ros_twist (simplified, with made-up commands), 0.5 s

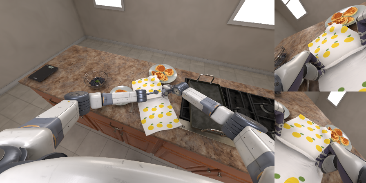R 659 -124 942, -4 10 -99, 93 36 0, 0, tips 16 35 125, 20 50 126, 4 49 125, -12 47 122, -27 49 109. L 594 48 942, 4 -10 -99, -94 -35 0, 0, tips 17 -37 125, 22 -52 126, 5 -51 126, -12 -47 121, -27 -49 109. Base. Head 9 52. Camera 125 11 1628, 61 9 -78, 15 -99 0

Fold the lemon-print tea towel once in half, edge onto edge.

right_twist: {linear: {x: 0.004, y: -0.006, z: 0.178}, angular: {x: 0.00, y: 0.00, z: 0.00}}
right_gripper: {position: 0.000}
right_thumb: {thumb_x: 0.000, thumb_y: 0.000, thumb_z: 0.000}
right_index: {index_x: 0.000, index_y: 0.000, index_z: 0.000}
right_middle: {middle_x: 0.000, middle_y: 0.000, middle_z: 0.000}
right_ring: {ring_x: 0.000, ring_y: 0.000, ring_z: 0.000}
right_little: {little_x: 0.000, little_y: 0.000, little_z: 0.000}
left_twist: {linear: {x: 0.007, y: -0.004, z: 0.176}, angular: {x: 0.00, y: 0.00, z: 0.00}}
left_gripper: {position: 0.000}
left_thumb: {thumb_x: 0.000, thumb_y: 0.000, thumb_z: 0.000}
left_index: {index_x: 0.000, index_y: 0.000, index_z: 0.000}
left_middle: {middle_x: 0.000, middle_y: 0.000, middle_z: 0.000}
left_ring: {ring_x: 0.000, ring_y: 0.000, ring_z: 0.000}
left_little: {little_x: 0.000, little_y: 0.000, little_z: 0.000}
cmd_vel: {linear: {x: 0.000, y: 0.000}, angular: {z: 0.000}}
head: {pan: 0.00, tilt: 0.00}
